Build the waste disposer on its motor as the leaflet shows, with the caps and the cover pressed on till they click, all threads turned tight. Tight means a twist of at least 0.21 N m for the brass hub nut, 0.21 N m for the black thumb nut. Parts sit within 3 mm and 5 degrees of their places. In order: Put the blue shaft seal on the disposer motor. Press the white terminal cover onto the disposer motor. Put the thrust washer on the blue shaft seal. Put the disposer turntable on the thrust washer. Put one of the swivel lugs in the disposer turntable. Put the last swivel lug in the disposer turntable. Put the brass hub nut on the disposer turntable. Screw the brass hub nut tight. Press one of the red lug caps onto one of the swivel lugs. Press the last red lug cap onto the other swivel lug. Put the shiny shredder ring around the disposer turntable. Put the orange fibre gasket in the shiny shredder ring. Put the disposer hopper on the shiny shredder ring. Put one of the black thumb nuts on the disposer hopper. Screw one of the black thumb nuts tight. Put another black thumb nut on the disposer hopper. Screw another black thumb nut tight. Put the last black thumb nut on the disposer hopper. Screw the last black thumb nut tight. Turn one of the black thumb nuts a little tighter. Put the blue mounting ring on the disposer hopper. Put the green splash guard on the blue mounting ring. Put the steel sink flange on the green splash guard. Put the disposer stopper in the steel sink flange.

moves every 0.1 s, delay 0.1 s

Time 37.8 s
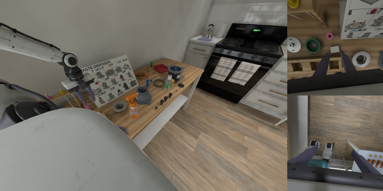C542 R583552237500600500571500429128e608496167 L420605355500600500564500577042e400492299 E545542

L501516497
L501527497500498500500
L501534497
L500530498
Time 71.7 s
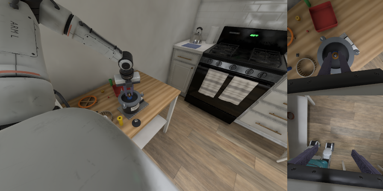C542 R583551237500600500571500429128e608496167 L480603371493596527596500527024e432491328 E545542

hold
L500503500
L500506500
L500510500
L500511500
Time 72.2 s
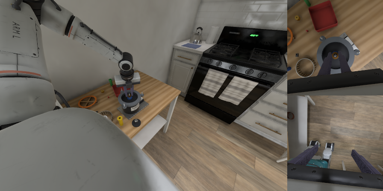C542 R583551237500600500571500429128e608496167 L480604371492596527596500527024e432492328 E545542

L500508500
L500505500
hold
hold
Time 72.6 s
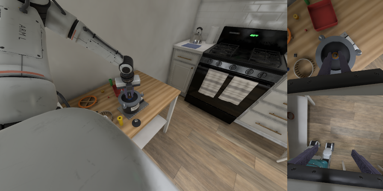C542 R583551237500600500571500429128e608496167 L480607372492596528596500527024e434493330 E545542

L500503500499500500511
hold
hold
hold
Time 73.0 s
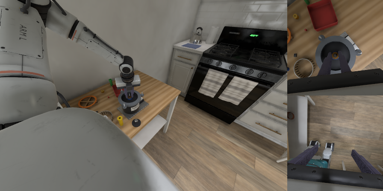C542 R583551237500600500571500429128e608496167 L480607372492596527596500527024e434493330 E545542

hold
hold
L500498500
L500494500
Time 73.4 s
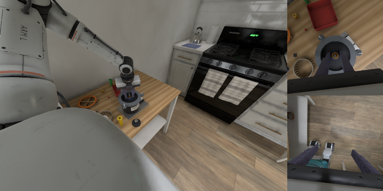C542 R583551237500600500571500429128e608496167 L480608371492596527596500527035e434494330 E545542

L500488500
L500474500
L499462500
L494460498500499500500
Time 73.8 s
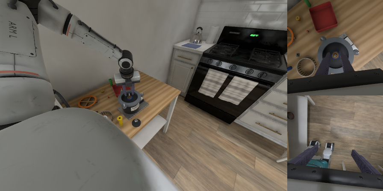C542 R583551237500600500571500429128e608496167 L480599371493596527596500527035e431491327 E545542

L486466496498496500500e483489481
L471484493496492499500e478496482
L458503490495489499500e472503483
L451513488494487498500e472506482
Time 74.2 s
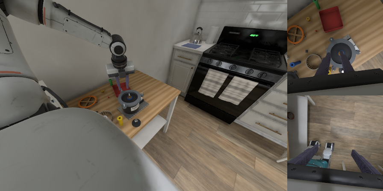C542 R583551237500600500571500429128e608496167 L470589369492597523594500535035e422487319 E545542

L449515487494486498500e475503480
L448516487494486498500e479501479
L448516487495485497500
L448516488495485497500
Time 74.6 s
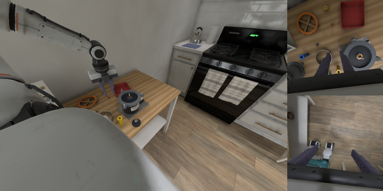C542 R583551237500600500571500429128e608496167 L448595363493599512584499554035e410489310 E545542

L448515488495486497500
L449515487495486497500
L452515488495487497500
L462511491496490498500
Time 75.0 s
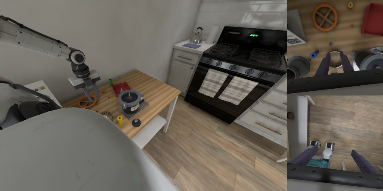C542 R583551237500600500571500429128e608496167 L426602358498600504571499571035e403490301 E545542

L475507494498493499500
L487504497499496500500
hold
L500500500
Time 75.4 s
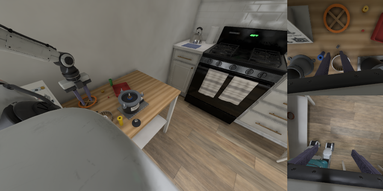C542 R583551237500600500571500429128e608496167 L416605356500600500564500577035e400492298 E545542

hold
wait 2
B499500500
B494500500
B485500500
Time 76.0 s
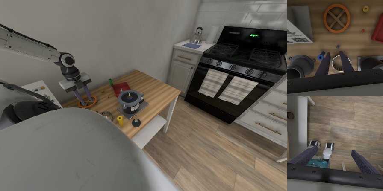C542 R583551237500600500571500429128e608496167 L416605356499600500564500577035e400492298 E545542

B477500500
B470500501
B463500501
B456500501
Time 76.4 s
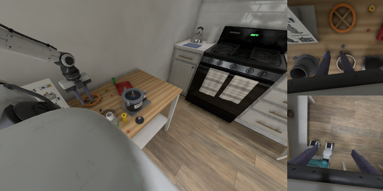C542 R583551237500600500571500429128e608496167 L416605356499600500564500577035e400492298 E545542

B451500500
B446500500
B441500501
B437500501
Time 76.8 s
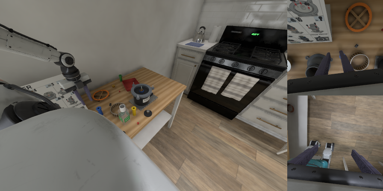C542 R583551237500600500571500429128e608496167 L416605356499600500564500577035e400492298 E545542

B435500501
B433500501
B431500501
B430500501
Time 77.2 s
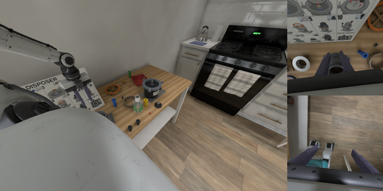C542 R583551237500600500571500429128e608496167 L416605356499600500564500577035e400492298 E545542

B431500501
B432500501
B434500501
B437500501
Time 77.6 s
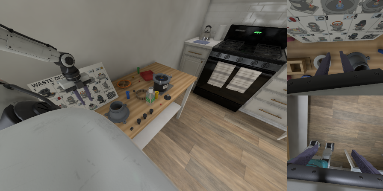C542 R583551237500600500571500429128e606496165 L416605356499600500564500577035e397492295 E545542

B441500501
B446500501
B451500500
B457500500
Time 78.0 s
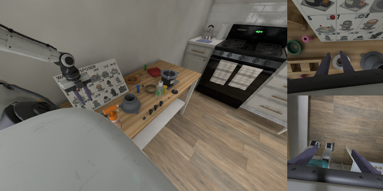C542 R583551237500600500571500429128e609496167 L416605356499600500564500577035e400492298 E545542

B463500500
B469500501
B476500501
B484500500
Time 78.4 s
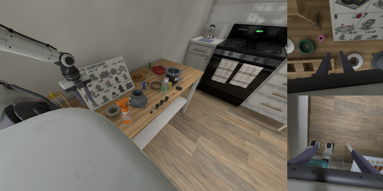C542 R583551237500600500571500429128e609496167 L416605356499600500564500577035e400492298 E545542

B492500500
B498500504
B501500514
B501500529
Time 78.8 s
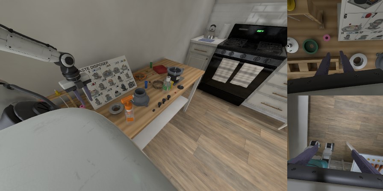C542 R583551237500600500571500429128e608496167 L416605356499600500564500577035e400492298 E545542

L499500499 B500500544
R499500501 L498500499 B499500556
B499500564
B500500568
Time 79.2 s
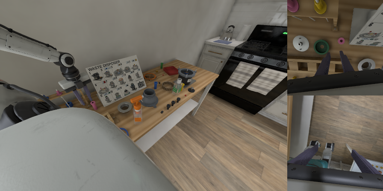C542 R583551237500600500571500429128e610496170 L416605355499600500564500577035e398492296 E545542

B500500569
L500500500 B500500565
B500500558
B500500548
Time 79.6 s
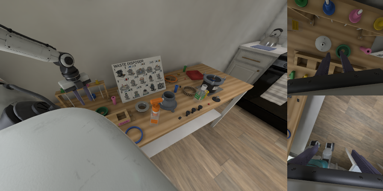C542 R583551237500600500571500429128e608496167 L416605355500600500564500577035e400492298 E545542

B500500535
L501500500 B500500520
R500500499
L501500501
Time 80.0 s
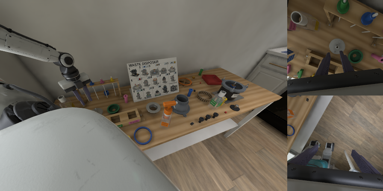C542 R583551237500600500571500429128e609496168 L416605355500600500564500577035e400492298 E545542

hold
L500500500
hold
hold
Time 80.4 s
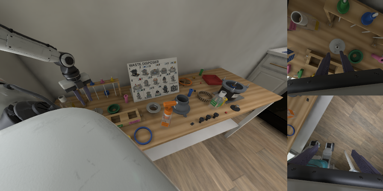C542 R582551237500600500571500429128e608496167 L416605356499600500564500577035e400492298 E545542

L502507502500501500504
L504516504500503500500
L504527506500503500500
L504534506500503499500
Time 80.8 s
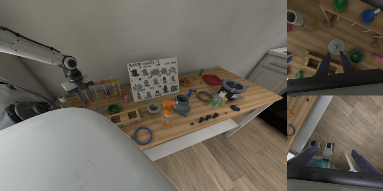C542 R582551237500600500571500429128e608496167 L417610357499600500566500575035e400494301 E545542

L503530503
L501520501500501500500
L501510500
L500503500
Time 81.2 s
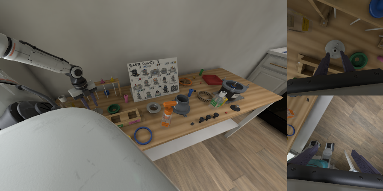C542 R582551237500600500571500429128e608496167 L418621358500600500568500574039e400501308 E545542

hold
hold
L500504500
L500510500500501500500
L499518500500502500500
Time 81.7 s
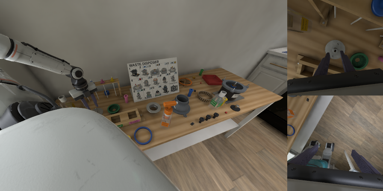C542 R582551237500600500571500429128e608496167 L418623358500600500568500573039e400502308 E545542

L499523500501502500500
L500523501
L500520500500501500500
L500514500
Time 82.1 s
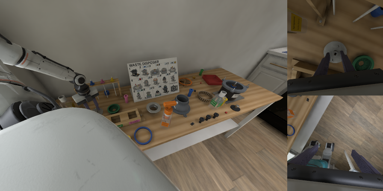C542 R582551237500600500571500429128e608496167 L418632358500600501570499572039e400507312 E545542

L500507500
L500502500
hold
L500500500
hold
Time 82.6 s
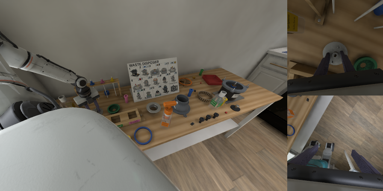C542 R582551237500600500571500429128e608496167 L418635358500600500570500571039e400509314 E545542

L500500500500500500460
hold
hold
hold
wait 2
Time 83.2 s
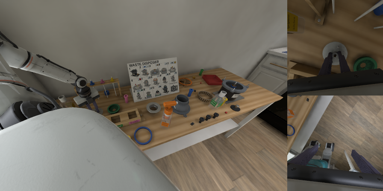C542 R582551237500600500571500429128e608496167 L418635358500600500570500571023e400509314 E545542

hold
L500496500
L500489500
L500475500
L501464500
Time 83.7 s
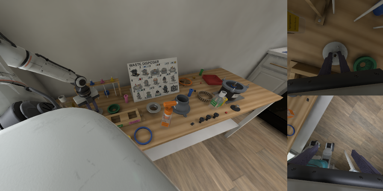C542 R582551237500600500571500429128e609496167 L418633358500600500570500571022e400508313 E545542

L503456501500501500500
L507455502500503500500
L518463505500508500500
L528473507500513500500
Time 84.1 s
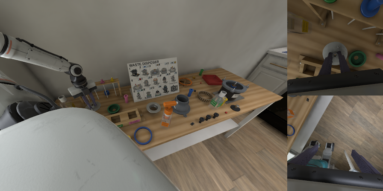C542 R582551237500600500571500429128e608496167 L420616359500600501572499570022e399499305 E545542

L535479509500516500500
L537480510500517500500
L538481509500517500500
L538481510500517500500
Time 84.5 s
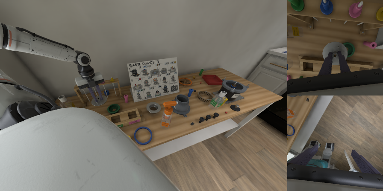C542 R582551237500600500571500429128e608496167 L434605362500600500586500552022e401499307 E545542

L538481510500517500500
L538481510500517499500
L538481509500517499500e508516520
L538481510500517499500e510518522
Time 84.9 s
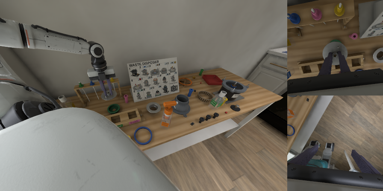C542 R582551237500600500571500429128e608496167 L451597366500600500596500527022e403504314 E545542

L537482510500517499500e511521522
L535482509501516500500e515516521
L534481509501515500500e521498518
L536480510501516499500e529481515
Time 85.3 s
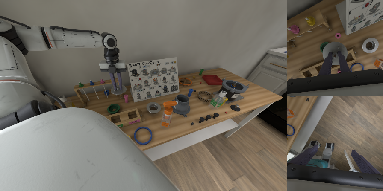C542 R583551237500600500571500429128e608496167 L466589370499600500600501502022e409512324 E545542

L538480510500517499500e533475512
L538481509500517499500e536476511
L533484508501514499500
L523488506501510499500
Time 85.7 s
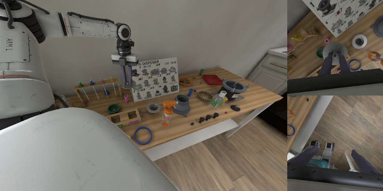C542 R582551237500600500571500429128e608496167 L480582374499600500598501480022e423502330 E545542

L513493503500506499500
hold
hold
hold
